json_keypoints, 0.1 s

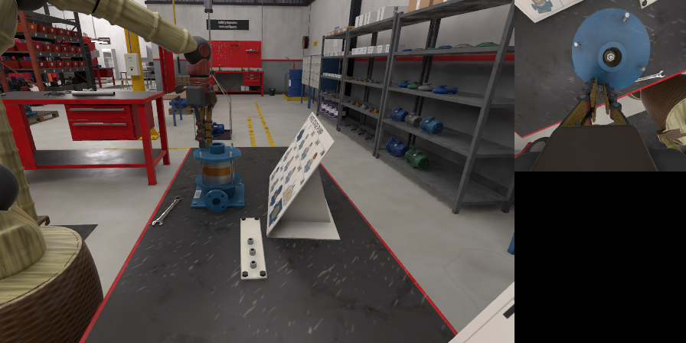R 486 324 186, 1 0 -100, -46 -89 -1, 12. Camera 552 -614 435, 11 93 -36, 99 -12 1
{"arm": {"points": [485.1, 324.2, 305.6, 493.5, 338.5, 185.7, 479.1, 310.3, 185.5]}}

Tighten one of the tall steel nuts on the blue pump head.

{"arm": {"points": [484.4, 325.0, 305.8, 497.8, 333.6, 186.0, 473.7, 317.9, 185.6]}}
